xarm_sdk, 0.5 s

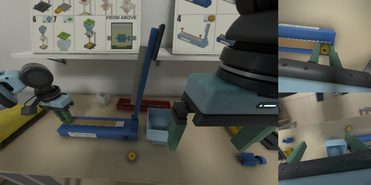R 346 -120 988, 0 0 -100, 0 100 0, 110. L 539 326 827, 1 -1 -100, 18 98 -1, 25. Base. Camera 256 0 1152, 84 0 -54, 0 -100 0
right.set_servo_cartesian([345.6, -119.6, 987.9, -180.0, 0.0, -180.0])
right.set_gripper_position(850)
left.set_servo_cartesian([538.9, 325.6, 827.1, -179.5, 0.6, 169.7])
left.set_gripper_position(192)
base.move(0.0, 0.0, 0.0)

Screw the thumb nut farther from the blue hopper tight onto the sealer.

right.set_servo_cartesian([345.5, -119.6, 987.9, -180.0, 0.0, -180.0])
left.set_servo_cartesian([538.8, 325.5, 826.0, -180.5, 0.6, 108.6])
left.set_gripper_position(0)
